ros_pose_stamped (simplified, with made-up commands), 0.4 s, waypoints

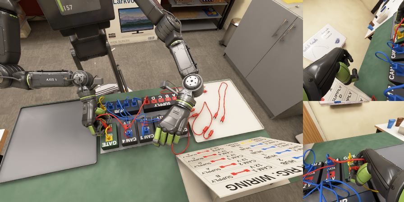R 528 -80 62, 48 42 -77, 69 -72 4, 11, tips 17 29 106, 18 64 108, 7 45 70, -10 41 63, -22 40 56. L 704 74 147, 41 -35 -84, -29 82 -49, 13, tips 17 -27 107, 17 -67 108, 6 -43 75, -10 -40 66, -21 -39 60. Base. Camera 812 -51 625, -48 29 -82, 46 89 5
right_pose: {position: {x: 0.5282, y: -0.0800, z: 0.0620}, orientation: {x: -0.868, y: -0.360, z: -0.324, w: 0.108}}
right_gripper: {position: 0.0106}
right_thumb: {thumb_x: 0.0173, thumb_y: 0.0289, thumb_z: 0.1062}
right_index: {index_x: 0.0179, index_y: 0.0643, index_z: 0.1079}
right_middle: {middle_x: 0.0065, middle_y: 0.0445, middle_z: 0.0697}
right_ring: {ring_x: -0.0099, ring_y: 0.0409, ring_z: 0.0630}
right_little: {little_x: -0.0221, little_y: 0.0399, little_z: 0.0562}
left_pose: {position: {x: 0.7042, y: 0.0743, z: 0.1474}, orientation: {x: -0.196, y: 0.939, z: -0.225, w: 0.173}}
left_gripper: {position: 0.0130}
left_thumb: {thumb_x: 0.0168, thumb_y: -0.0273, thumb_z: 0.1067}
left_index: {index_x: 0.0174, index_y: -0.0670, index_z: 0.1076}
left_middle: {middle_x: 0.0063, middle_y: -0.0434, middle_z: 0.0746}
left_ring: {ring_x: -0.0099, ring_y: -0.0400, ring_z: 0.0665}
left_little: {little_x: -0.0214, little_y: -0.0387, little_z: 0.0600}
base: {forward: 0.0000, left: 0.0000, turn_left: 0.000}

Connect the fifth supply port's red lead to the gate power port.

right_pose: {position: {x: 0.5313, y: -0.0769, z: 0.0635}, orientation: {x: -0.868, y: -0.360, z: -0.324, w: 0.108}}
right_gripper: {position: 0.0089}
right_thumb: {thumb_x: 0.0173, thumb_y: 0.0310, thumb_z: 0.1064}
right_index: {index_x: 0.0176, index_y: 0.0643, index_z: 0.1077}
right_middle: {middle_x: 0.0055, middle_y: 0.0445, middle_z: 0.0767}
right_ring: {ring_x: -0.0099, ring_y: 0.0409, ring_z: 0.0662}
right_little: {little_x: -0.0217, little_y: 0.0399, little_z: 0.0579}
left_pose: {position: {x: 0.7046, y: 0.0744, z: 0.1471}, orientation: {x: -0.196, y: 0.939, z: -0.224, w: 0.173}}
left_gripper: {position: 0.0132}
left_thumb: {thumb_x: 0.0168, thumb_y: -0.0271, thumb_z: 0.1068}
left_index: {index_x: 0.0167, index_y: -0.0674, index_z: 0.1079}
left_middle: {middle_x: 0.0063, middle_y: -0.0434, middle_z: 0.0748}
left_little: {little_x: -0.0212, little_y: -0.0387, little_z: 0.0601}
